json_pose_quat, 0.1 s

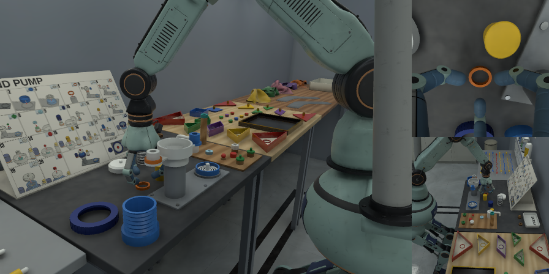R 425 196 25, 0 0 -100, -96 29 0, 44, tips 0 -30 133, 26 15 132, -26 15 133. Base. Camera -79 701 376, 50 -81 -31, -84 -54 4
{"arm": {"position": [0.425, 0.196, 0.025], "rotation": [0.001, 0.596, -0.803, 0.000], "gripper": 0.044, "thumb": [0.000, -0.030, 0.133], "index": [0.026, 0.015, 0.132], "middle": [-0.026, 0.015, 0.133]}, "base": [0.000, 0.000, 0.000]}

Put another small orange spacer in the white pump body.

{"arm": {"position": [0.425, 0.196, 0.010], "thumb": [0.000, -0.030, 0.132], "middle": [-0.027, 0.014, 0.133]}}
